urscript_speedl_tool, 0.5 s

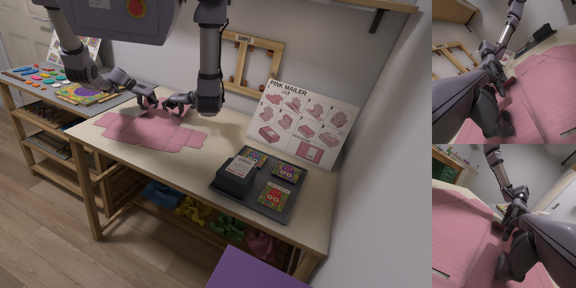R -158 634 1157, -36 93 10, -89 -37 26, 17, tips 16 23 108, 23 67 108, 5 44 73, -11 40 65, -27 38 59. L -255 634 1179, 37 93 -6, -92 37 14, 17, tips 16 -23 108, 23 -67 108, 5 -44 73, -11 -40 65, -27 -38 58. Base. Camera 676, 7 56 82, 99 -12 0

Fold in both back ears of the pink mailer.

speedl(in_tool([0.001, -0.008, 0.030, 0.00, 0.00, 0.00]), a=5) # right
rq_move(226) # right
set_thumb([0.000, 0.004, 0.000]) # right
set_index([-0.001, 0.004, 0.003]) # right
set_middle([0.000, 0.000, 0.003]) # right
set_ring([0.000, 0.000, 0.003]) # right
set_little([0.000, 0.000, 0.005]) # right
speedl(in_tool([0.002, 0.008, 0.031, 0.00, 0.00, 0.00]), a=5) # left
rq_move(243) # left
set_thumb([0.001, -0.016, -0.003]) # left
set_index([-0.001, 0.014, -0.003]) # left
set_middle([0.000, 0.000, -0.006]) # left
set_ring([0.000, -0.003, -0.004]) # left
set_little([0.000, -0.002, -0.004]) # left
set_base([0.000, 0.000, 0.000])
